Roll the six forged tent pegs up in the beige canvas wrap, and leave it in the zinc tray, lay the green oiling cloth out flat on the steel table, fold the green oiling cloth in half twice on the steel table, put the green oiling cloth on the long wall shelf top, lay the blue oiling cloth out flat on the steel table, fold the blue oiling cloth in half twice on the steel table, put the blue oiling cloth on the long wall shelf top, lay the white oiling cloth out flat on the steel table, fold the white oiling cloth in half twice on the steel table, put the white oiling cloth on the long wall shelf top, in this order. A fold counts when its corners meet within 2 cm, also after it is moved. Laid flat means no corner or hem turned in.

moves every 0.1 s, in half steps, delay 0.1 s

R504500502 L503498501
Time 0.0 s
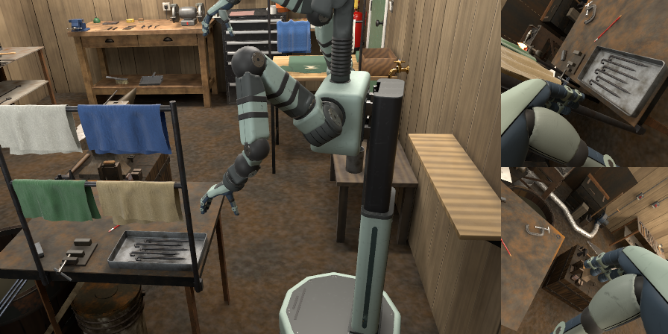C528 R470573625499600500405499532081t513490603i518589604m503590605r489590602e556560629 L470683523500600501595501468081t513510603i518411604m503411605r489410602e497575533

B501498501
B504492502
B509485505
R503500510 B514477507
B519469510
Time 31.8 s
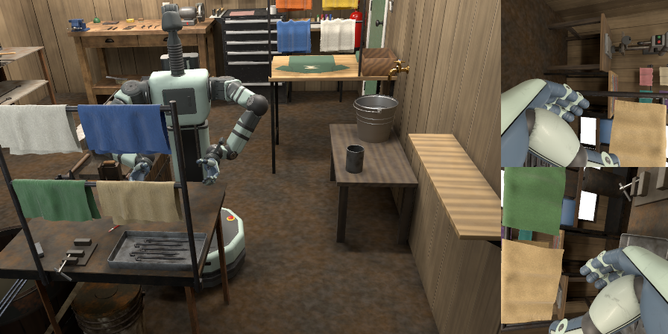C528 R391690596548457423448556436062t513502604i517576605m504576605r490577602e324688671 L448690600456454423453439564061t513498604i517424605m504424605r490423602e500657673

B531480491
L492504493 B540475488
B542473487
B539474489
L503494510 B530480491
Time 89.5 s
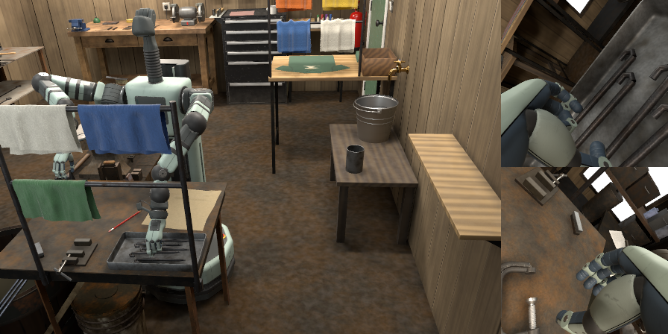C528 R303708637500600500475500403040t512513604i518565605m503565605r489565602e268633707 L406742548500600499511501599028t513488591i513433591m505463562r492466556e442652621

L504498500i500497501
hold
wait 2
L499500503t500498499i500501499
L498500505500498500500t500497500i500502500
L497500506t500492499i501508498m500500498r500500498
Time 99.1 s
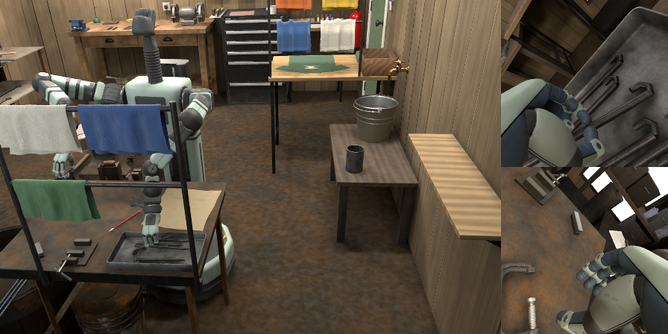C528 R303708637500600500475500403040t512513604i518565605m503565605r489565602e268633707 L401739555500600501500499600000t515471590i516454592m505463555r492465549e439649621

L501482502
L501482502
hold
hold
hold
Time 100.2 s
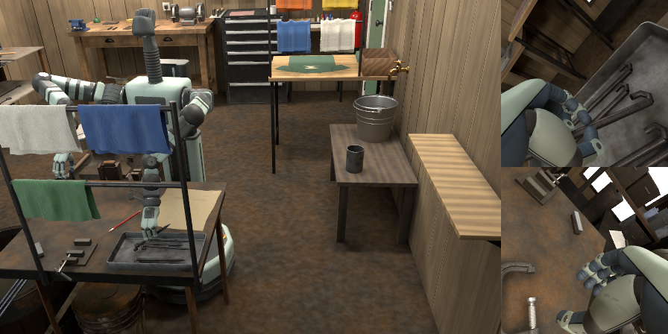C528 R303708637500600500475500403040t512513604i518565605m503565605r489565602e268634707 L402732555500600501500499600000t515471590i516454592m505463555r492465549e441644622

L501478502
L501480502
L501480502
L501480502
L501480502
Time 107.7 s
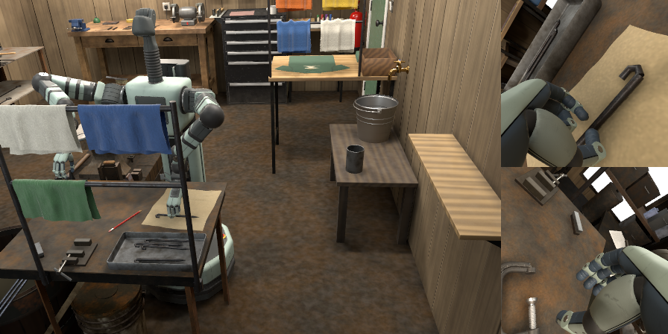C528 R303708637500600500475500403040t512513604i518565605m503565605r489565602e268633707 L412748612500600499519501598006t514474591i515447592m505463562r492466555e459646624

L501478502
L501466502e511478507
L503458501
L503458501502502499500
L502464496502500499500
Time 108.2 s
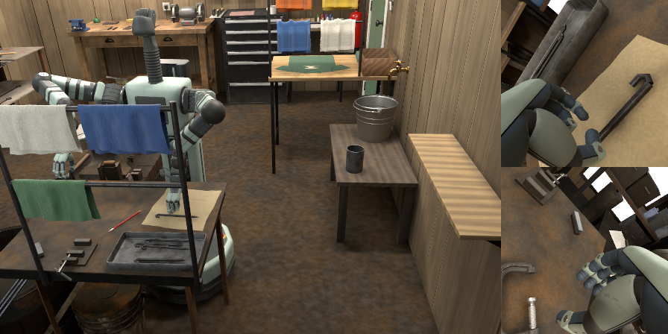C528 R303708637500600500475500403040t512513604i518565605m503565605r489565602e268633707 L412741612500600499519501598006t514474591i515447592m505463562r492466555e461640625

L502474487500498500500
L499482470500496500500
L498488453500494500500
L499488436500494500500
L498490423500496500500
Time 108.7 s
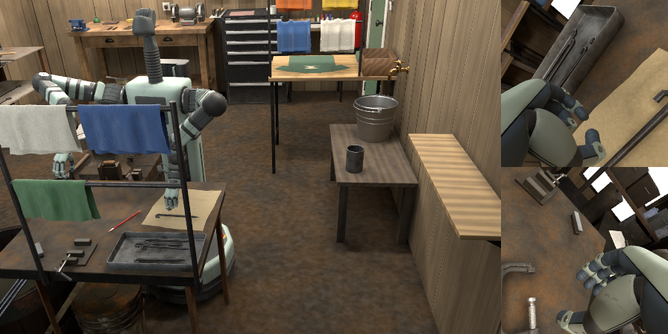C528 R303708637500600500475500403040t512513604i518565605m503565605r489565602e268633707 L412735604500600500516500599006t514474591i515447592m505463562r492466555e462636627

L497492417500496500500
L496494415500496500500e493508495
L494494416500496500500e486514492
L494496421500494500500
L493502423500496500500
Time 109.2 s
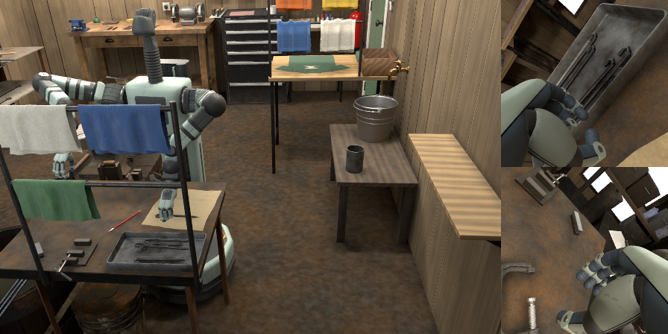C528 R303708637500600500475500403040t512513604i518565605m503565605r489565602e268633707 L410733581500600501512499599006t514474591i515447592m505463562r492466555e459638625

L493510423503498501500
L495518430504500500500
L495524443506500499500
L497524463504500500500
L499522482
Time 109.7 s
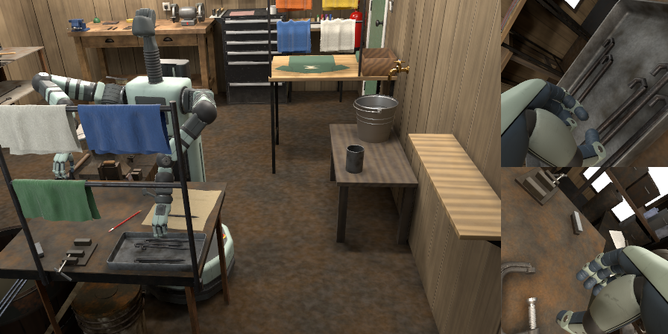C528 R303708637500600500475500403040t512513604i518565605m503565605r489565602e268633707 L408738563501600505511495599006t514474591i515447592m505463562r492466555e450645622

L502520495
L502520499
L503518501
L502516499
L500512500
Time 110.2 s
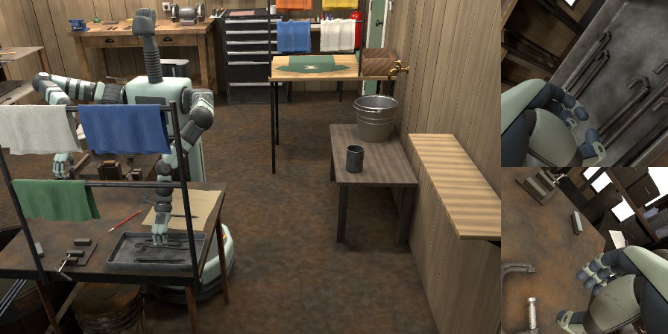C528 R303708637500600500475500403040t512513604i518565605m503565605r489565602e268633707 L408743561501600505511495599006t514474591i515447592m505463562r492466555e448649621

L501508502
hold
hold
hold
L501500502
L501502502500502500500
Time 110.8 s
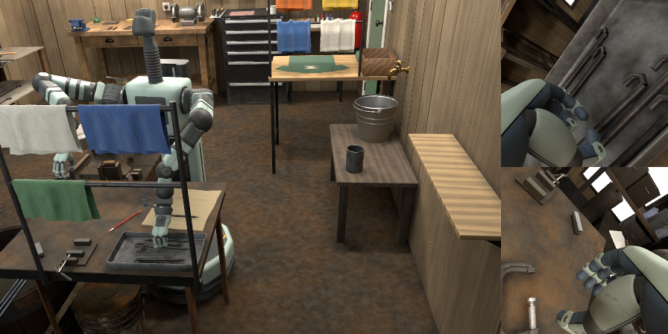C528 R303708637500600500475500403040t512513604i518565605m503565605r489565602e268633707 L408745561501600505511495599006t514474591i515447592m505463562r492466555e448650621

L503504501
L504506500500504500500
L504508500500506500500
L503508498500506500500
L502506496498504501500
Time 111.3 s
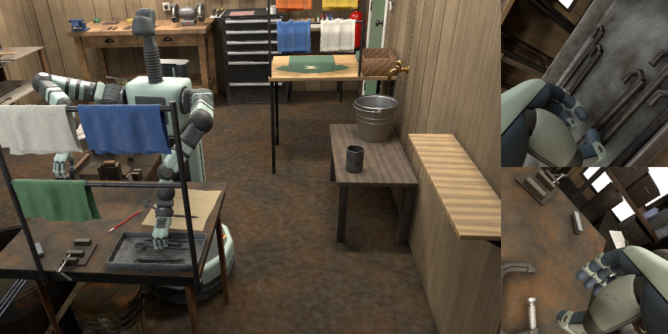C528 R303708637500600500475500403040t512513604i518565605m503565605r489565602e268633707 L409747560501600505515495599006t514474591i515447592m505463562r492466555e448651621

L501504493
L500504488
L498504485497500502500
L498504485496500500500
L500504488496500500500t501500499
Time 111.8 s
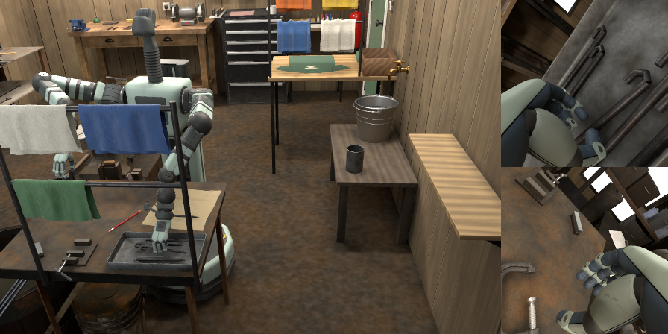C528 R303708637500600500475500403040t512513604i518565605m503565605r489565602e268633707 L408749557500600503516497599006t514474591i515447592m505463562r492466555e447653621

L500504491496500500500
L501504493
L502504495498500501500
L501502497
L501500502498500501500
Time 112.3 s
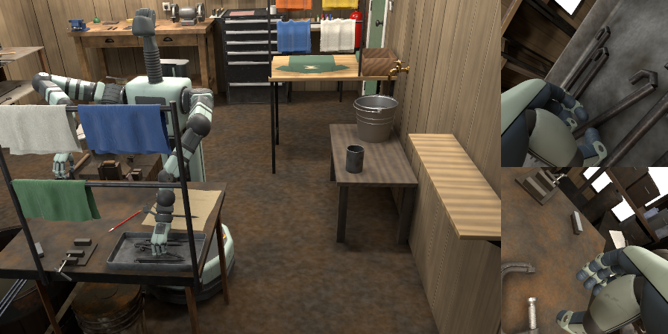C528 R303708637500600500475500403040t512513604i518565605m503565605r489565602e268633707 L408749554500600501516499599006t515474590i515448591m505463562r492466555e446655621

L501500502
Lt499500501i499499501
hold
Li499498501
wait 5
Li499498501
Lt501499500i500500501
Lt500495500i500504501
hold
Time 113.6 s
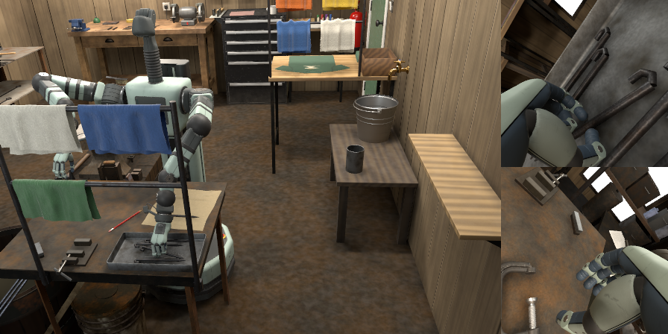C528 R303708637500600500475500403040t512513604i518565605m503565605r489565602e268633707 L408749554500600500516500599006t514474591i515447591m505463562r492466555e446655621

Li501505500
Lt500502500
Lt500500499i500502499
Lt501497497i500503498m500500497r500500497
hold
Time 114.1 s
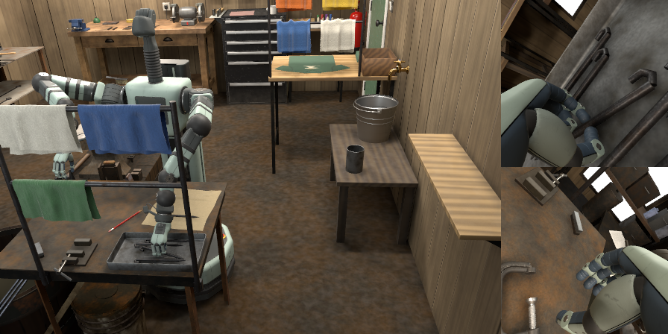C528 R303708637500600500475500403040t512513604i518565605m503565605r489565602e268633707 L408749554500600500516500599001t514471591i516452592m505463562r492466555e446655621

Lt501496498
Lm500500497r500500498
Lr500500498
Lm500500497r500500498
L501496502m500500497r500500498
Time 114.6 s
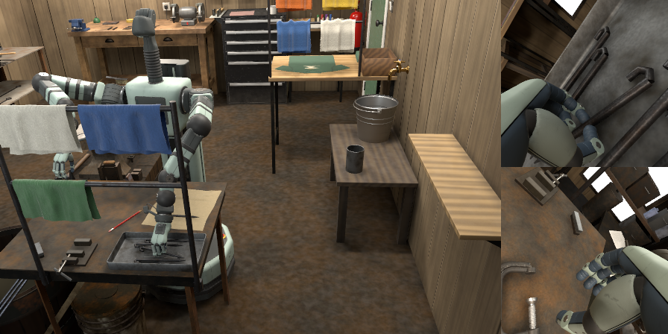C528 R303708637500600500475500403040t512513604i518565605m503565605r489565602e268633707 L408749554500600500516500599000t515470590i516452591m506463557r492466551e446655621

L501490502
L501482502
L501478502t500497499i500503499m500499499r500499499
L502476499
L503478501
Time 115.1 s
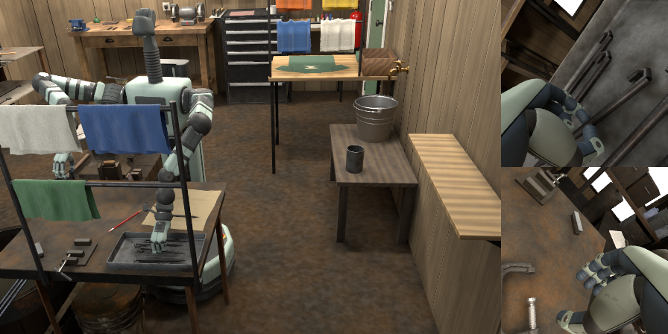C528 R303708637500600500475500403040t512513604i518565605m503565605r489565602e268633707 L408746555500600500516500599000t515470590i515452591m506463554r492466549e447652621

L501478502t500497499i501504498r500499499
L501480502
L501480502
L501478502
L501478502e507496501
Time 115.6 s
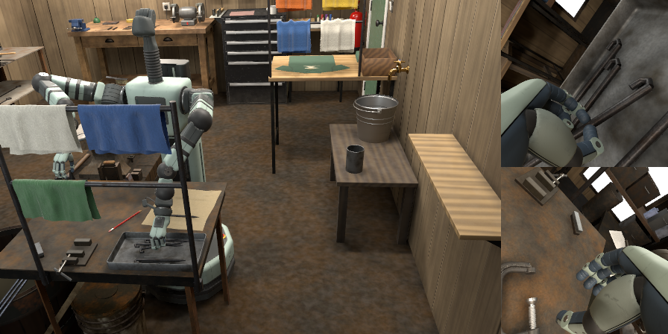C528 R303708637500600500475500403040t512513604i518565605m503565605r489565602e268633707 L408742554500600500516500599000t515470590i516453591m506462554r492464548e448649621

L501480502e508496502
L501482502
L501480502
L501478502
L501478502
